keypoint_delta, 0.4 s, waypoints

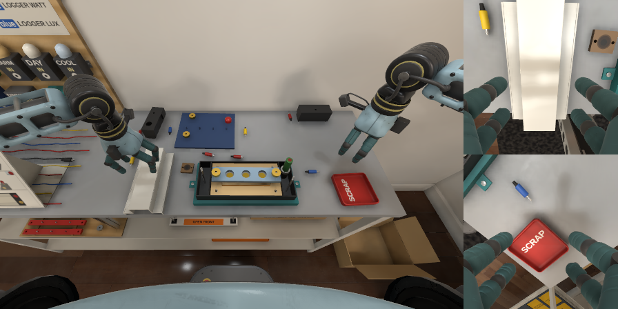R 331 409 310, 4 100 -3, 67 0 74, 54, tips 19 -35 131, 19 35 131, -19 35 131, -19 -35 131. L -256 448 280, 1 100 -1, 100 -1 1, 66, tips 19 41 131, 19 -41 131, -19 -41 131, -19 41 131. Base. Head 0 55. Camera 1363, 0 82 57, 100 0 0

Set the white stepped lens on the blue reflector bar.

R501501500497499496503499503t500500500i500500500m500500500r500501500 L500539499503501502494500502t500500500i500500500m500500500r500500500 B500500500
